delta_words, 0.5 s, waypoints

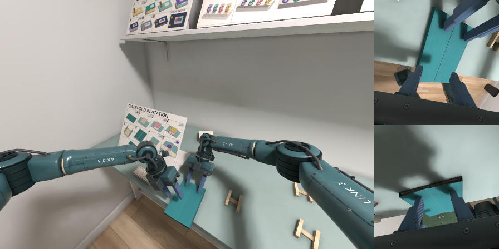R 29 508 340, -31 81 -50, 85 0 -52, 50. L -50 470 281, 40 91 -15, 84 -42 -33, 52. Base. Camera 533, 0 50 87, 100 0 0

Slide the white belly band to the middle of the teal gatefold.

R right 2 down 6 near 2 tipaway 0 open 1 L left 37 up 11 away 32 tipaway 1 ccw 20 tipleft 6 open 6 B500500500
